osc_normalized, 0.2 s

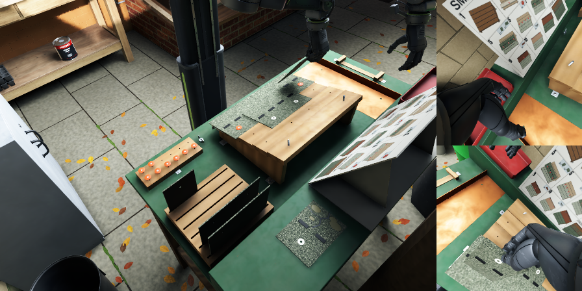R 407 98 1043, -50 -1 -87, 87 -1 -50, 0, tips 12 33 104, 19 42 105, 6 43 104, -8 35 48, -18 34 43. L 616 281 1036, -34 0 -94, -88 34 32, 60, tips 12 -3 105, 18 -75 105, 3 -76 105, -10 -76 102, -23 -76 91. Base. Camera 892 -677 1625, -53 38 -76, 65 75 -8

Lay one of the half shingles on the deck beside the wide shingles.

[-0.008, 0.033, -0.057, -0.007, 0.005, 0.002, 1.00, 0.000, 0.000, 0.000, 0.000, 0.000, 0.000, 0.000, 0.000, 0.000, 0.000, 0.000, 0.000, 0.000, 0.000, 0.000, 0.000, 0.000, 0.000, 0.000, 0.000, 0.000, -0.49, 0.000, 0.000, 0.000, 0.000, 0.000, 0.000, 0.000, 0.000, 0.000, 0.000, 0.000, 0.000, 0.000, 0.000, 0.000, 0.000, 0.000, 0.000]
